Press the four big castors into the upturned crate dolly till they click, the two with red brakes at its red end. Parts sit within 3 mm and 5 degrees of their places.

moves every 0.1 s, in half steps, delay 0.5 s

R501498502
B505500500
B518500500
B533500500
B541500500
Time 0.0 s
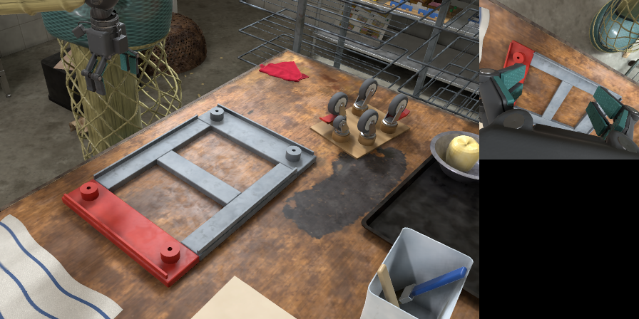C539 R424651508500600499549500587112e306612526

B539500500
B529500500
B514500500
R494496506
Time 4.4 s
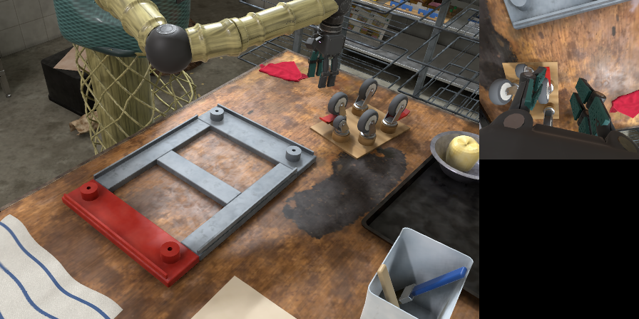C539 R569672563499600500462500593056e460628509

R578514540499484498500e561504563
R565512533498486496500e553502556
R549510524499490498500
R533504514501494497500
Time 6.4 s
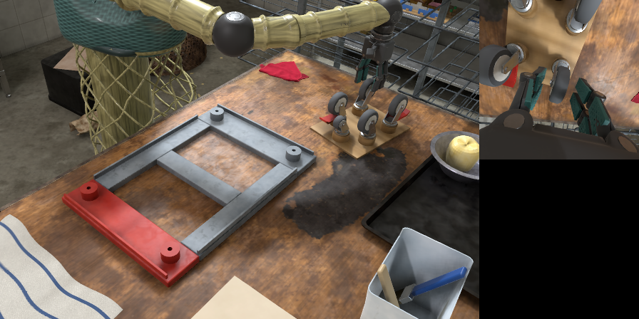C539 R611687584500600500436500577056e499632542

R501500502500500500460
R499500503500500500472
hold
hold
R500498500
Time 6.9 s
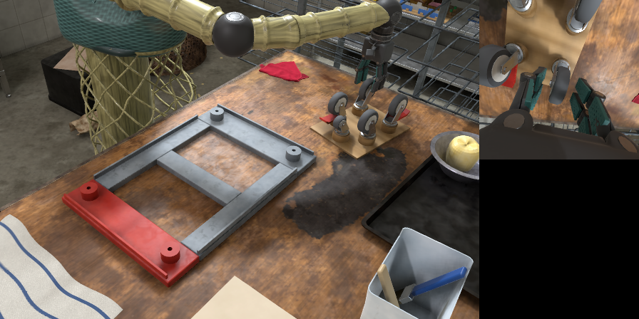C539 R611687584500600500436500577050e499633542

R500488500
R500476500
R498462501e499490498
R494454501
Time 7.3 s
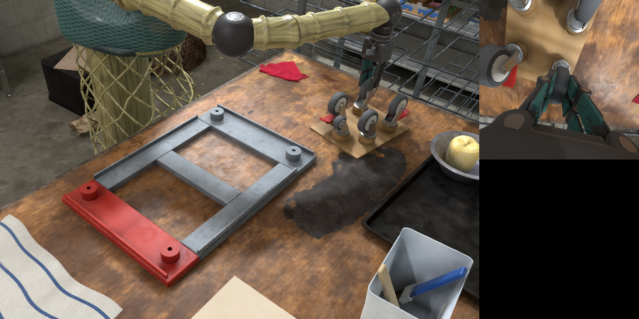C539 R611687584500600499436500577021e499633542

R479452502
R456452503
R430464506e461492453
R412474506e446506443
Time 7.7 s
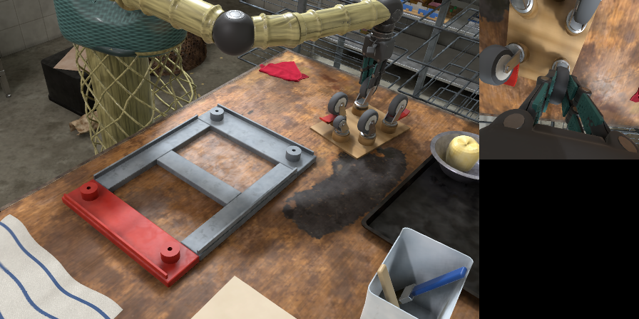C539 R611684584500600500436500577021e499631541

R402486507e441508441
R395494507e436500439
R389500505e431504439
R387502502e432512446
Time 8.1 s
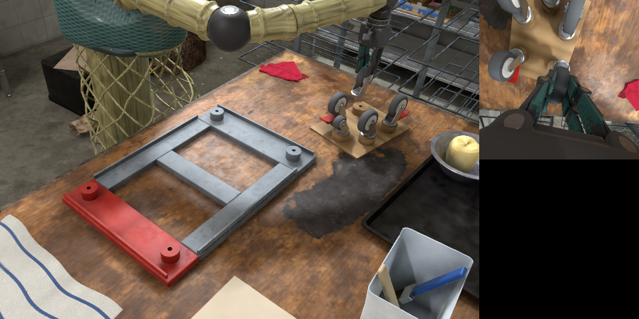C539 R604674584500600499436501577021e496627537

R390500494e429510448
R390502489e424506448
R389502485e421504450
R391498479e414502451
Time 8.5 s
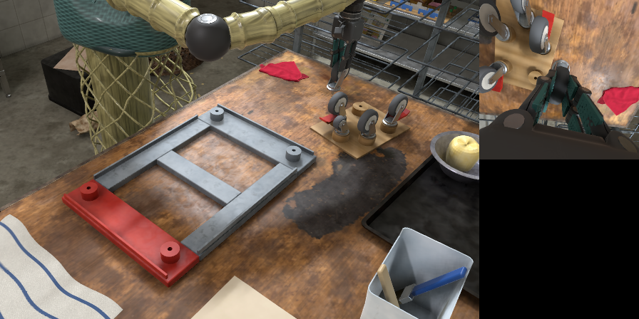C539 R582672586501600499436501577021e483627524

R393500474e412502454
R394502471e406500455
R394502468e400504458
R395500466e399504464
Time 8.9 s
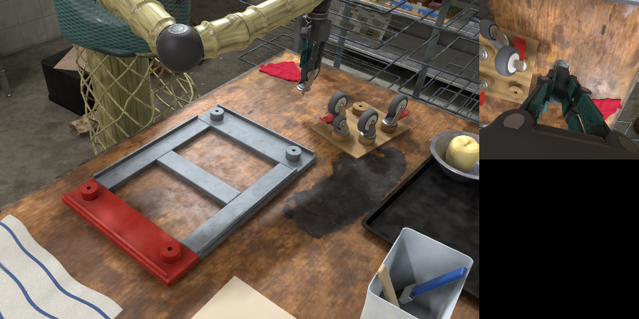C539 R558672585501600499436501577021e466629512

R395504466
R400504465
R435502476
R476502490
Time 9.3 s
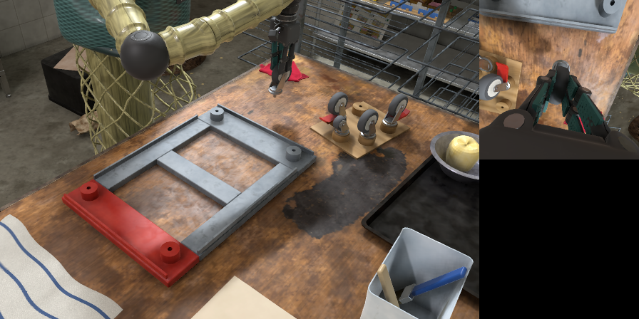C539 R534673579501600499436501577021e446630502

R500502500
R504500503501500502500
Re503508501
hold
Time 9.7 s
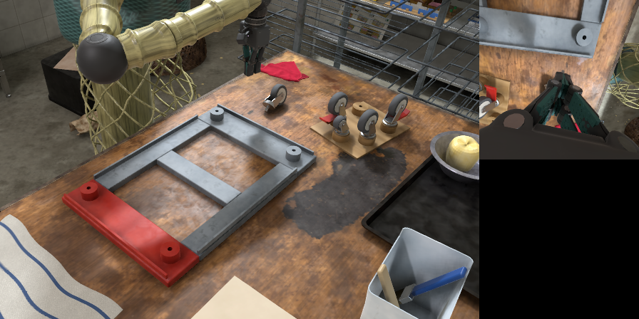C539 R513673571501600499436501577000e423629495

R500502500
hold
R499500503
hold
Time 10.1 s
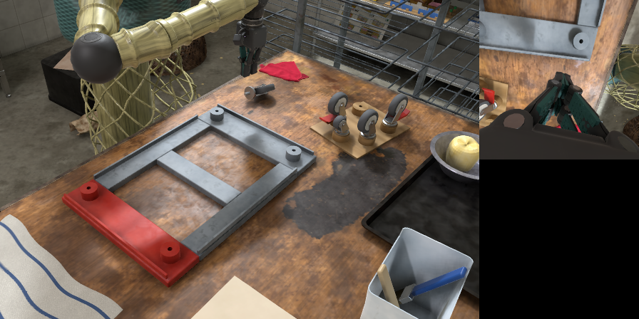C539 R512673571500600500436500577000e420628494

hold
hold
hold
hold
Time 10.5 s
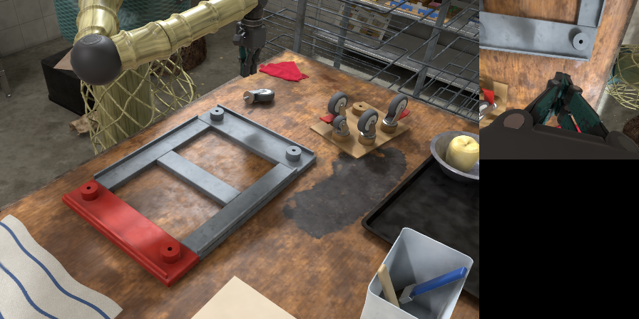C539 R512673571500600500436500577000e420630494

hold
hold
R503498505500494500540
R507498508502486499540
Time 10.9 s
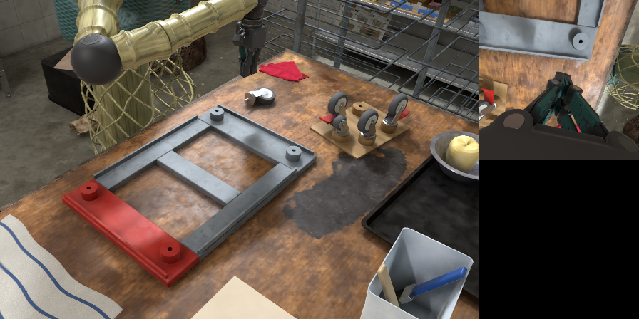C539 R511673571500600500436500577000e420629494

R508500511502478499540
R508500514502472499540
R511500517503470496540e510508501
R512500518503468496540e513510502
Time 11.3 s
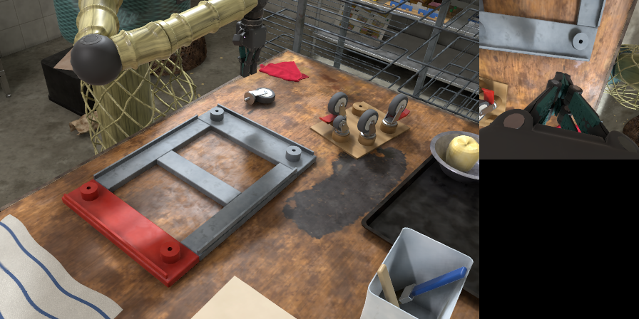C539 R512673571500600500435500576000e420629494

R511500517504466498540e513506502
R511498517504466498527e516502505
R510500519504466498500e516506505
R510500519504468498500e516508505
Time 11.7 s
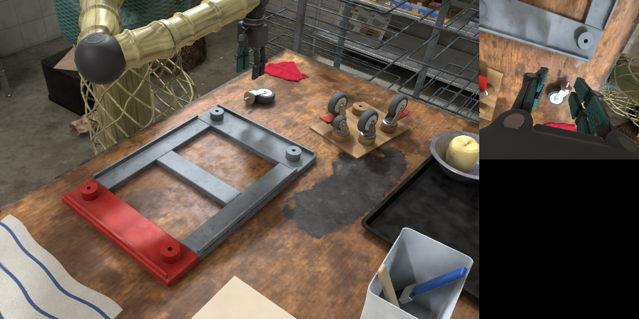C539 R513673574501600501423500563053e422629495

R511500517504468500500
R511500517503466501500
R512500518502466499500
R512500518504468498500e519506506
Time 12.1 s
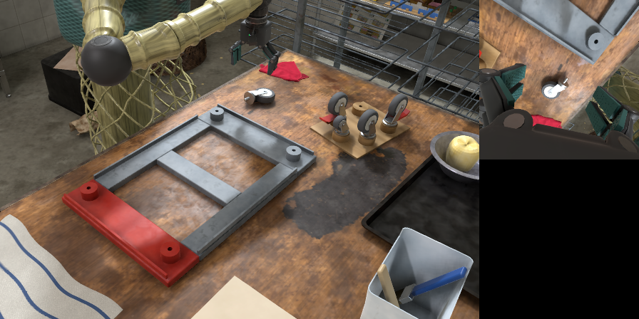C539 R516673577502600504409500541112e425631496

R511498517504468500500e519508506
R511500517504466500500e519508506
R512500518504466500500e523508508
R510500519503466501500
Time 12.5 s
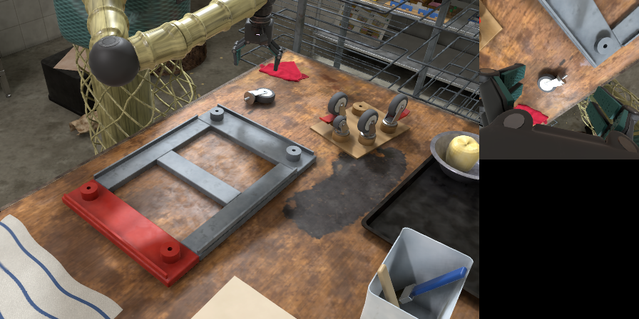C539 R518673581501600507401500516112e430631497

R509500518503468501500
R511498517503468501500
R511500517503466501500e525506509
R511500517504466503500e525508509
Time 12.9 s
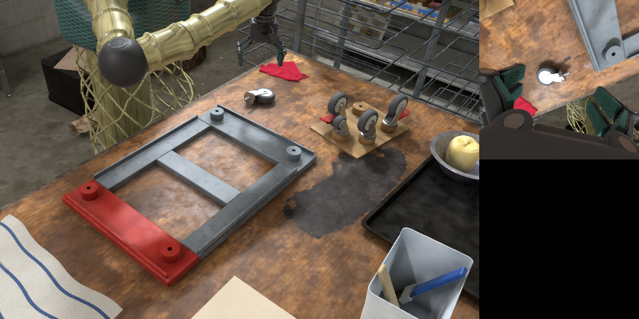C539 R521673585499600510401500490112e434632498

R510500519504468503500e525506509
R512500518503468501500e526506511
R511500517503466501500e526504511
R511500517504466503500e526504511
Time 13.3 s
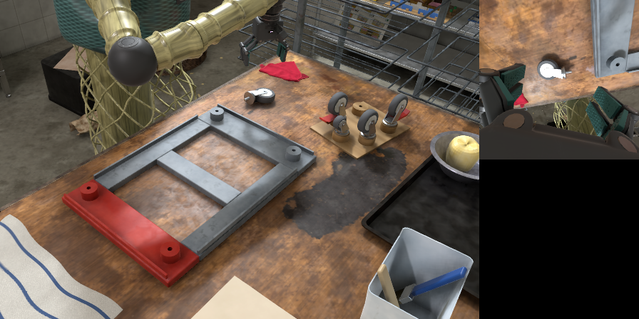C539 R524673588495599511406500465112e440633500

R509502518504468503500e527504513
R509504518503468501500
R511506517501466502500e530484513
R511506517502466504500e529472512
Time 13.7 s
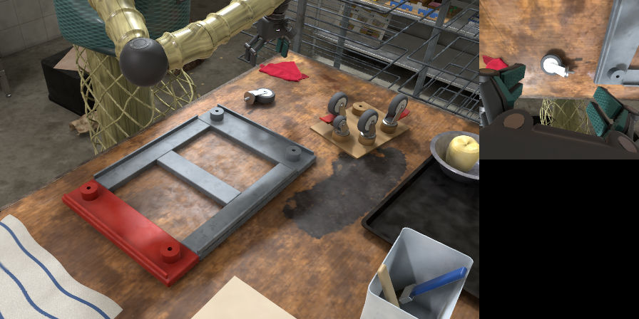C539 R526673592491599512419500442112e446634502

R509506516502468504500e527480513
R508508514501468502500e525492512
R508512514501466502500e528482514
R508512511502466504500e525468512
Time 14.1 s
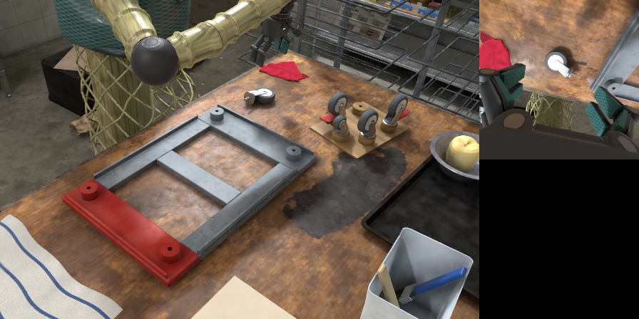C539 R528674596486598511436500423112e452635505

R508512511502466504500
R506514511501468502500
R505518509501468502500
R504518507502466504500e520488512
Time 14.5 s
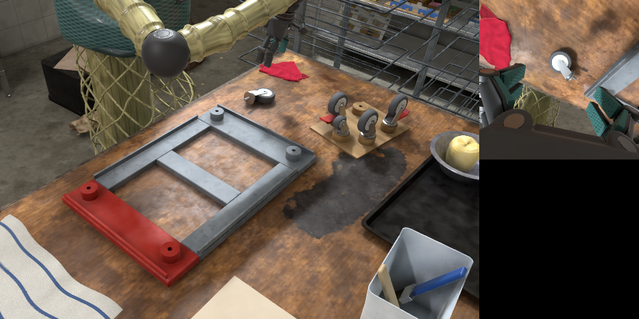C539 R530676599482598508459499409112e458631507

R503518505500466504500e522472511
R503518505499468503500
R502518504499468503500
R501520502499466503500
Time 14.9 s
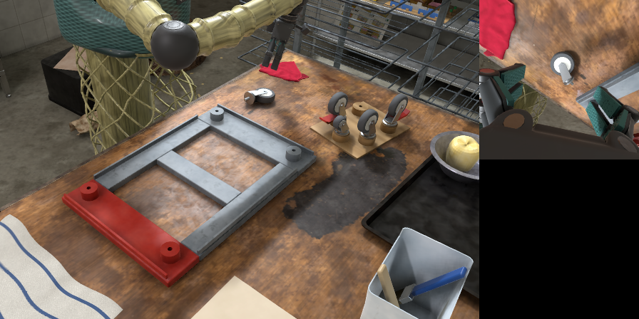C539 R532679601478597503483500401112e463627510

R500520500499466503500
R498520501499466503500
R498520501499466503500e516466512
R499520498499466503500e516472512
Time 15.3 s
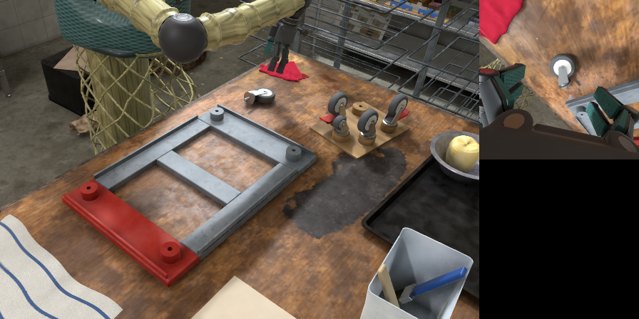C539 R533684602475597497509500400112e468623513

R499522498498474501500e512500505
R498528501498486501500
R499528498
R499522498
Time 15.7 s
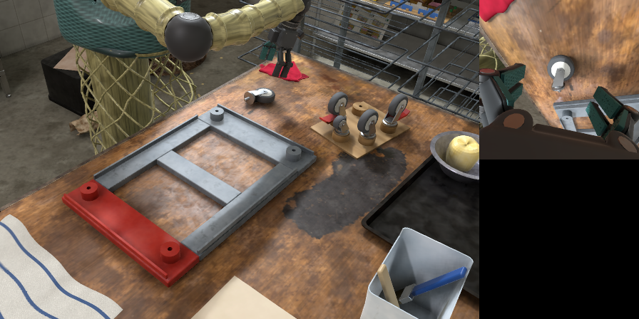C539 R533688602474596490535500406112e471623515

R498516501
R498508501
R500504500
hold
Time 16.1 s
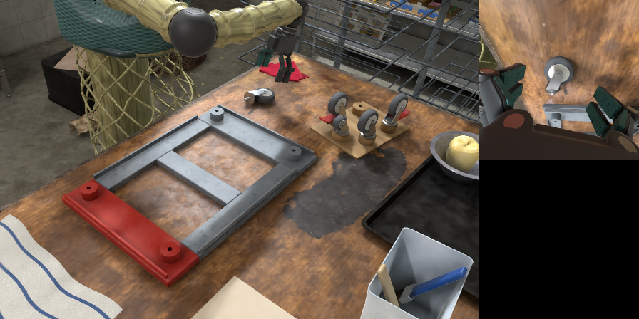C539 R532694602475596485550499414112e474621517

hold
hold
R498510501502500499476
R496522500503500501500
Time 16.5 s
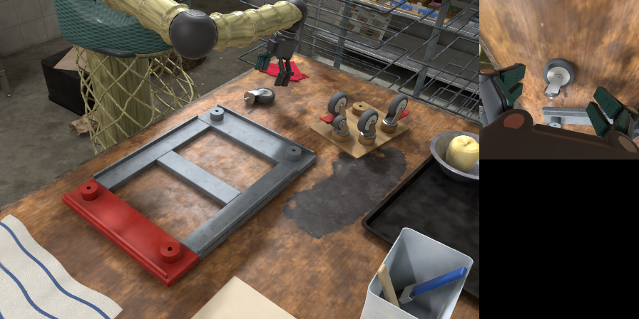C539 R532697602475596485550499413112e474622517

R492534498503500501500
R491542496503502501500e490536494
R488544495503502501500e486540491
R488542495e491530496
R489536497
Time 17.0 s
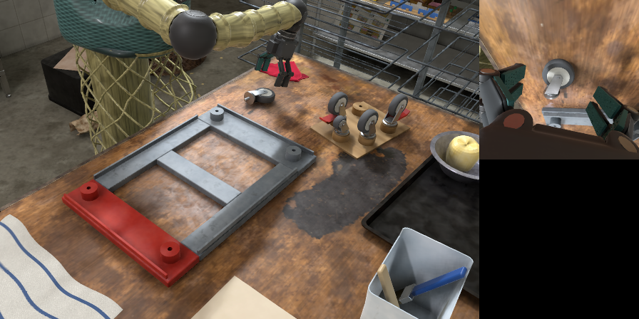C539 R532699602475596485550500413098e474624517

R494526497
R496514497
hold
hold
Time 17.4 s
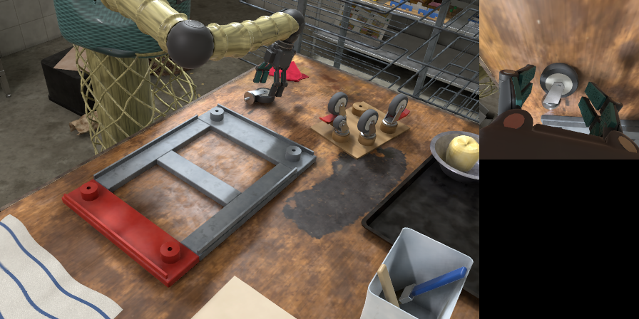C539 R530707601474596487549502413088e472629516

hold
R501500502500500500460
R501500502500500500460
R498500501500500500460
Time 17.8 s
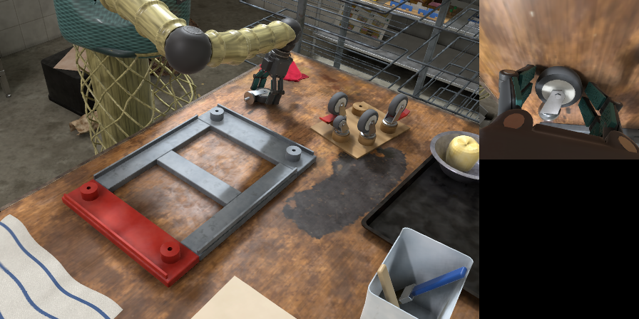C539 R528713600474596487549502413088e471632515

R498500501500500500460
R500500500500500500490
R500500500500500500490
R500494500500500500490
R500486500
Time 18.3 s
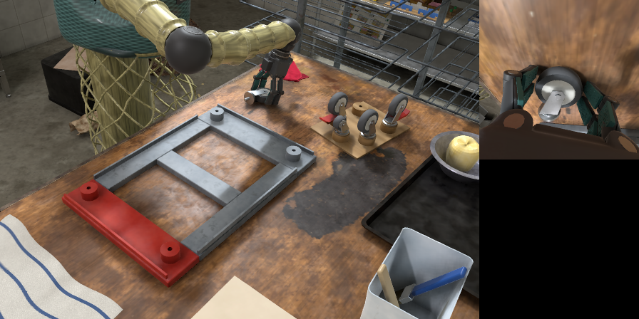C539 R529713600474596487549502413073e471632515

R501472502
R501458502e499480498
R501450502e494478494
R500448500e495478496
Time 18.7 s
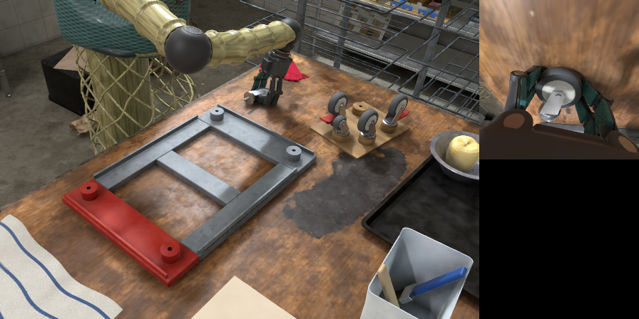C539 R528713600474596487549502413073e471632515

R500452500
R501462502
R501472502
R501484502
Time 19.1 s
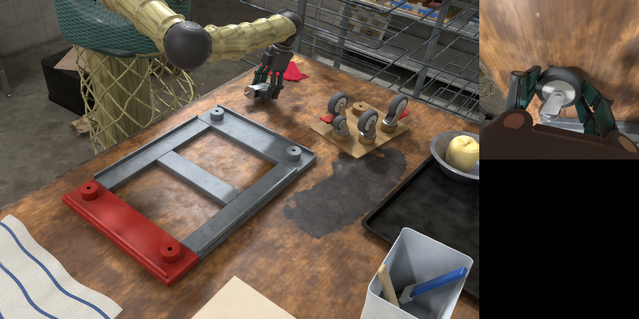C539 R528706600475596488549502413073e470629515

R500492500
R500496500
hold
hold
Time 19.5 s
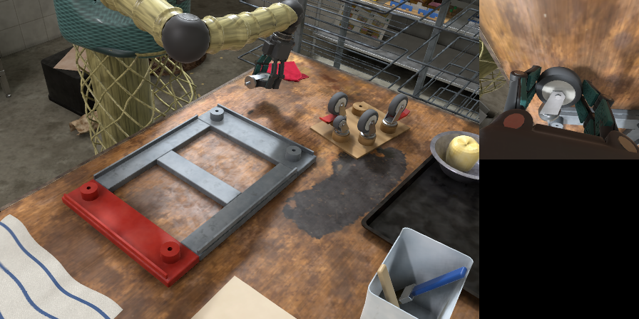C539 R528697600474596488549502413073e470623514

R501488502
R501478502e500496500
R500470500498504496500
R500470500494508494500
R500466500489516488500
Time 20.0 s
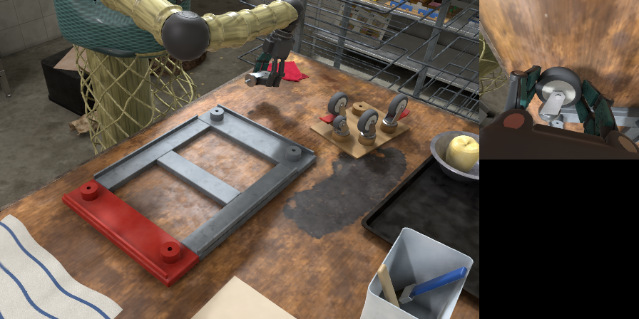C539 R528695600474596488549502413073e470622514

R500466500485524481500e495472498
R502468499483526477500e495472498
R499470498481526478500e498468501
R501468497481526478500e502466504
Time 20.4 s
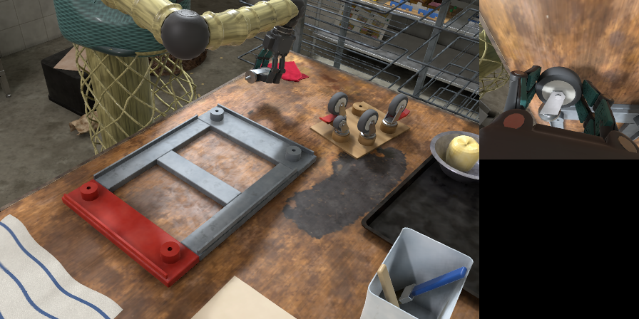C539 R529691600475596487548501412073e469620514

R498470496482524480500e501446506
R497468495484524479500e503428514
R494470494483526477500e503442514
R492470493481526478500
